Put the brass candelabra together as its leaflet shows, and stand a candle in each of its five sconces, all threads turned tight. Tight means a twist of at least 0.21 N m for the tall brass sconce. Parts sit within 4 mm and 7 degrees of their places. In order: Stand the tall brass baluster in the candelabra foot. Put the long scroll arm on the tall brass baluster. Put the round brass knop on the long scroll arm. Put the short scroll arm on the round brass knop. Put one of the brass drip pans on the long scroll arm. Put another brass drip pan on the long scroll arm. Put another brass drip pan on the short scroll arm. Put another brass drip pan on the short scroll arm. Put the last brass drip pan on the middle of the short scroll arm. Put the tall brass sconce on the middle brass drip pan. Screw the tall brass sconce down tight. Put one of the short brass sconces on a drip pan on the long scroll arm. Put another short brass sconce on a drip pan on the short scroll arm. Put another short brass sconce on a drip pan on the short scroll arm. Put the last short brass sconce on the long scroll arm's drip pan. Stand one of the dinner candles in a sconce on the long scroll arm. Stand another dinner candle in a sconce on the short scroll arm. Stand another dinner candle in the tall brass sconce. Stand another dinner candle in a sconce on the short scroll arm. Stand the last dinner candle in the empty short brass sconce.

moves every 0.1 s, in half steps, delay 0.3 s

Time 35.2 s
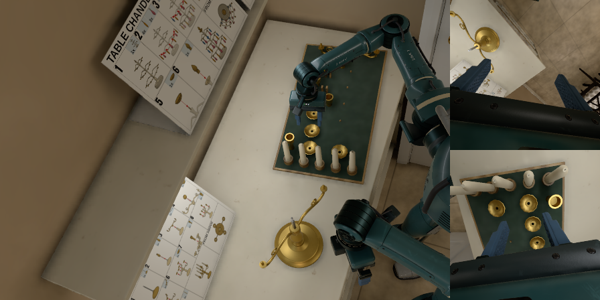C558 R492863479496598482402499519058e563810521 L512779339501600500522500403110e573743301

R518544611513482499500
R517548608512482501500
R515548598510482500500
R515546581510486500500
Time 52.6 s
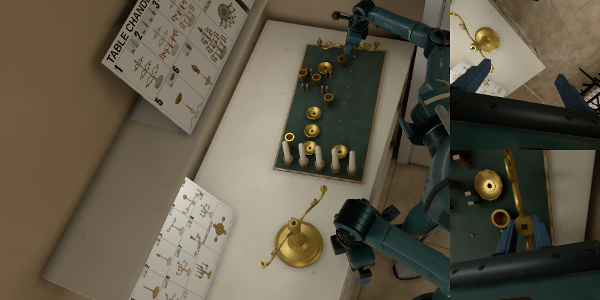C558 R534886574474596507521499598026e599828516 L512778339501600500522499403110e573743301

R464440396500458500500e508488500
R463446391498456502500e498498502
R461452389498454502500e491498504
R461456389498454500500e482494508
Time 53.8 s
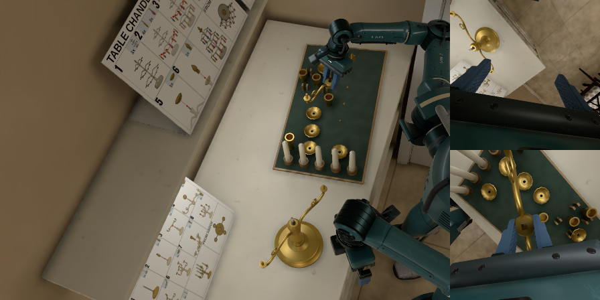C558 R511851506481597483432499573026e594820519 L512779339501600500522499403110e573743301

R463480383498452502500
R463482383500452502500
R460482385500452500500
R460482385498452500500
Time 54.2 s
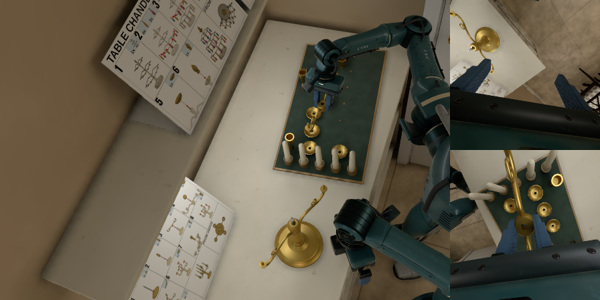C558 R503846480488597477410499543026e576814521 L512779339501600500522499403110e573743301

R460484385498452502500
R460486385498452502500e389456446
R462488385500452502500
R460488386500452502500
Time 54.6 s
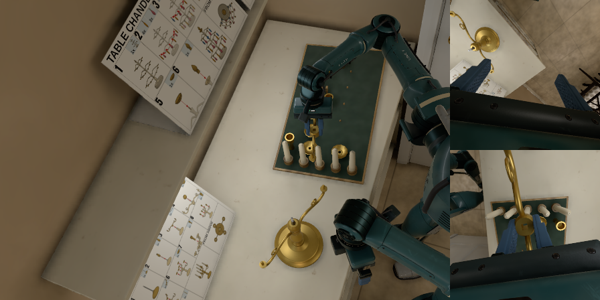C558 R496844458497597475401500513026e551805518 L512779339501600500522499403110e573743301

R460490385498452500500
R460492385498452500500
R460494386500454502500
R461496391500454502500
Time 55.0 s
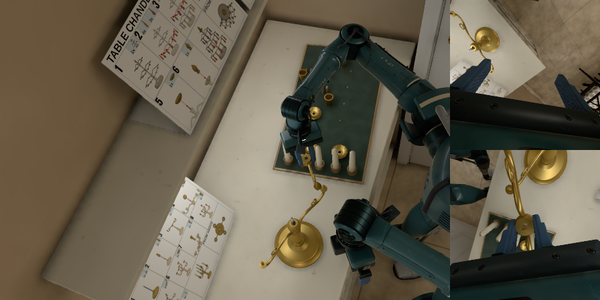C558 R487841429507597476404500471026e528797503 L512779339501600500522499403110e573743301

R466498404498460502500
R471502420498466502500e462492412
R476504443500476502500
R484504464500484502500
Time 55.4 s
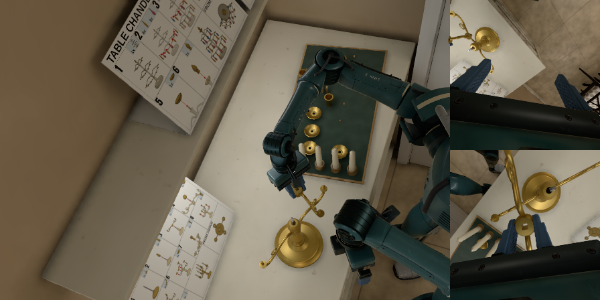C558 R479840404516597480421500439026e509794480 L512779339501600500522499403110e573743301

R492502482
R497500495
hold
hold
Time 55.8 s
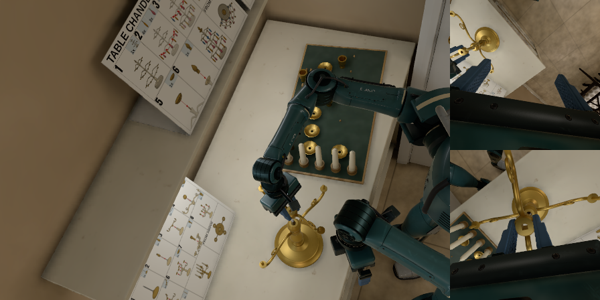C558 R475841391519597483434500425026e503793465 L512779339501600500522499403110e573743301

hold
hold
R500500500
R502504500
R502508500
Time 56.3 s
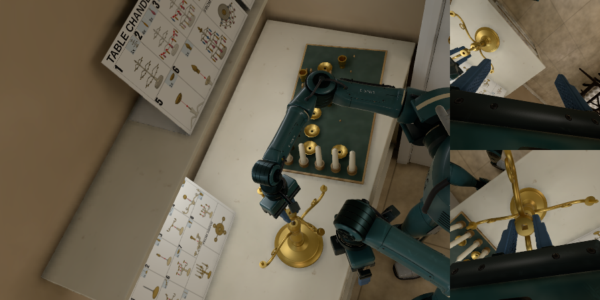C558 R475842390519597483435499424026e503793464 L512779339501600500522499403110e573743301

R502508500
R500508500
R500508500
R500510500
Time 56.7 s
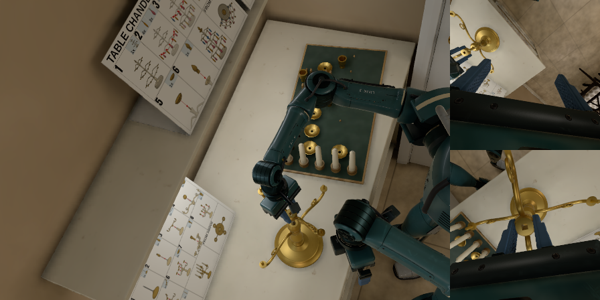C558 R475843390519597483435499424026e503794464 L512779339501600500522500403110e573743301

R500510500
R500508500
R500508500
R500510500
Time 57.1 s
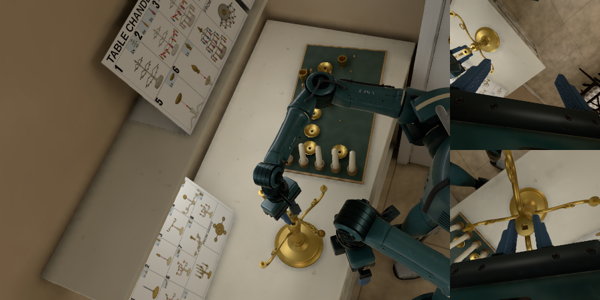C558 R475846390519597483435499424026e503795464 L512779339501600500522500403110e573743301

R500510500
R500508500
R500508500
R500508500
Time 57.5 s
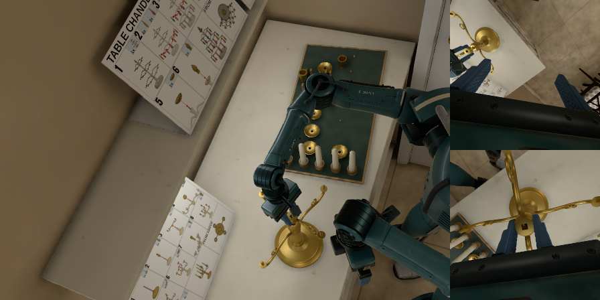C558 R475848390519597483435499424026e503796464 L512779339501600500522500403110e573743301

R502508502
R502508502
R500510500
R500510500500500500500
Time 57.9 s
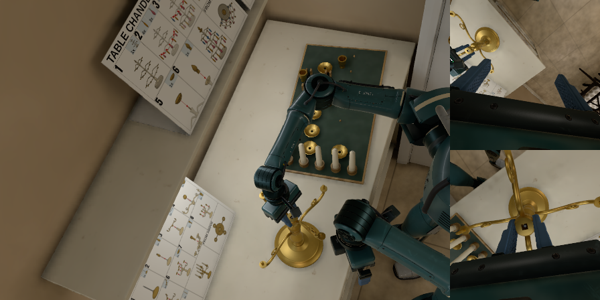C558 R475850390519597483435499424026e503797464 L512779339501600500522500403110e573743301

R502494502
R502488502
hold
hold
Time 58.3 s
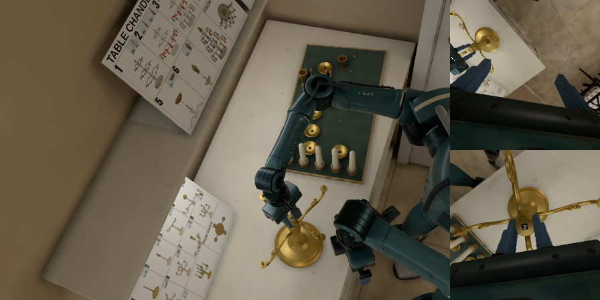C558 R475852390519597482435499424026e502798465 L512779339501600500522500403110e573743301

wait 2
R502488500
R502476500
R500470500
R500472500
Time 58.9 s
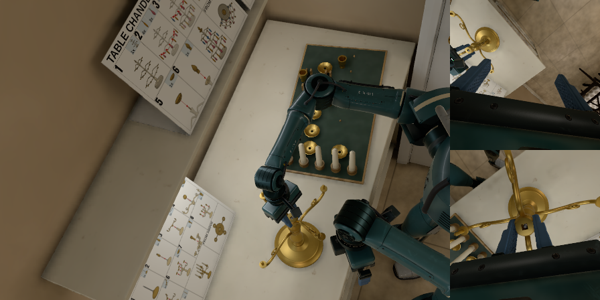C558 R475851390519597482435499424026e503798465 L512779339501600500522500403110e573743301

R500474500
R500476500
hold
R500494500
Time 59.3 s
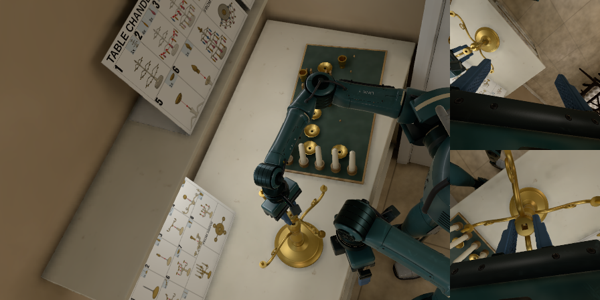C558 R475846390519597483435499424026e503796465 L512779339501600500522500403110e573743301

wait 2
R500500500
R498504498
R499508496
R500510498
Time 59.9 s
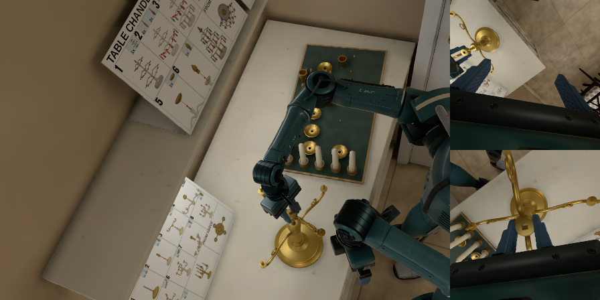C558 R475843390519597482435499424026e503794464 L512779339501600500522499403110e573743301

R500510500
R500510500
R500508500
R500508500
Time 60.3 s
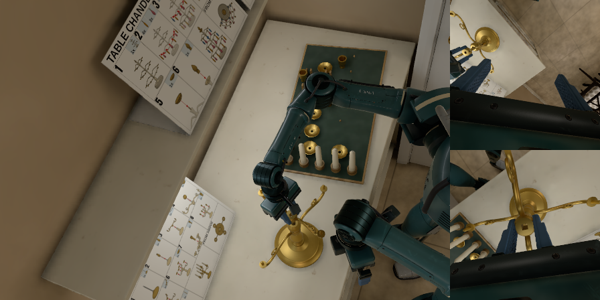C558 R475845390519597483435499424026e503795464 L512779339501600500522500403110e573743301

R500508500
R500508500
R500508500
R500510500
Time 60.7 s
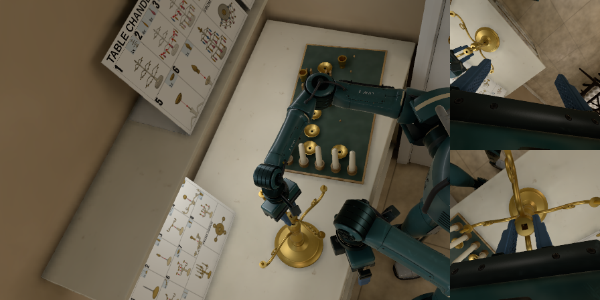C558 R475847389519597482435499424026e503796464 L512779339501600500522500403110e573743301

R500510500
R500510500
R502508500
R502508502
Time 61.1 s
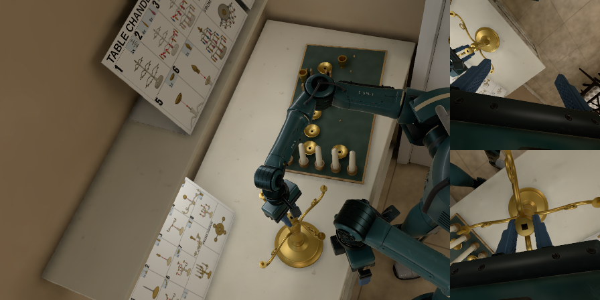C558 R475849389519597483435499424026e502798464 L512779339501600500522500403110e573743301

R500508502
R500510500
R500510500
R500508500
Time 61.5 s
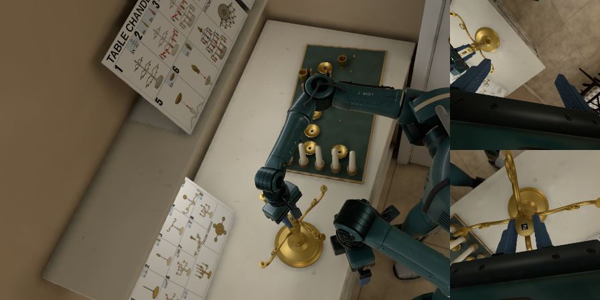C558 R475852390519597482435499424026e502799465 L512779339501600500522500403110e573743301

R500508500
R500510500
hold
R500502500
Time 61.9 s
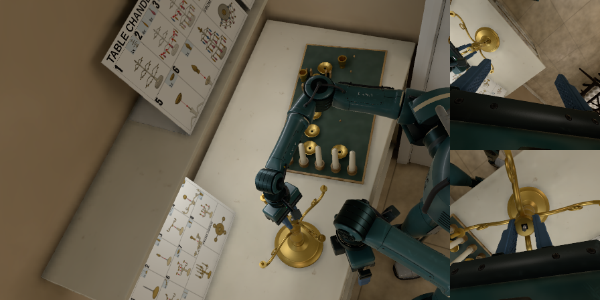C558 R475854390519597482435499424026e502800465 L512779339501600500522500403110e573743301

hold
hold
R502500500500500500511
hold
R500500500
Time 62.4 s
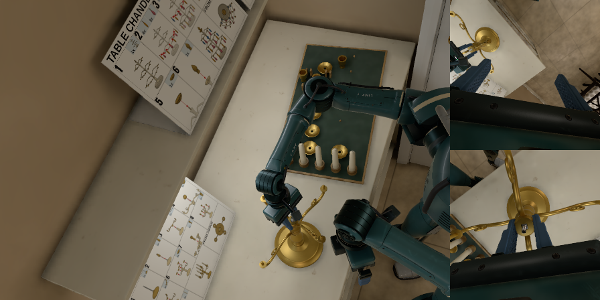C558 R475856390519597482435499424026e502801465 L512779339501600500522500403110e573743301

hold
R498488502
R495468505
R498448516498504500500
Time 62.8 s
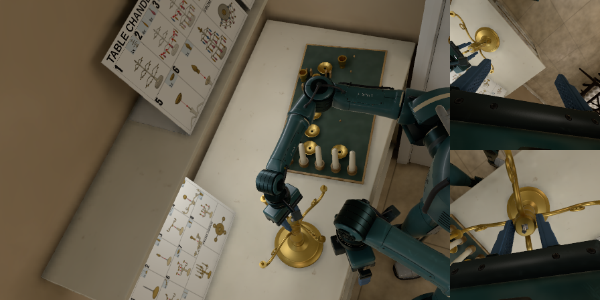C558 R475856390519597482435499424037e502801465 L512779339501600500522499403110e573743301

R507434532498508498500e515468532
R522436556497512497534e526470559
R539450583497518495500e541484589
R549466599495524495500e556500607
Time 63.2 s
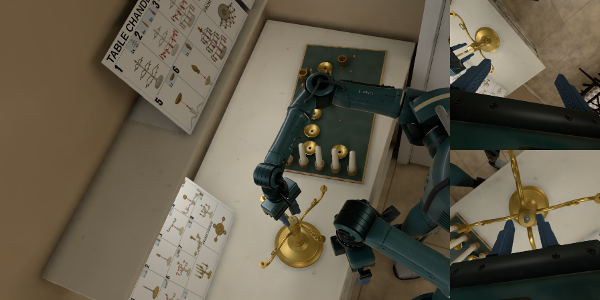C558 R475847392519596481433499426037e503798466 L512779339501600500522500403110e573743301

R552484606493526494500e570508610
R552498606493526494500
R554508606494526492500
R554518606493526494500
